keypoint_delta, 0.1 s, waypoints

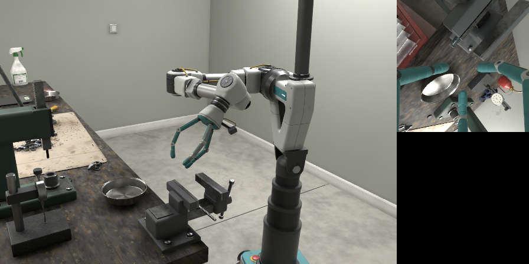R -41 501 1067, -54 72 -44, -49 -69 -53, 52, tips 0 -33 200, 27 16 199, -28 16 200. Base. Camera 655, 1 35 94, 100 -2 0

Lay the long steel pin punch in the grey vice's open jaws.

R523452531501503503497497498t500499500i499499500m500500500 B500500499
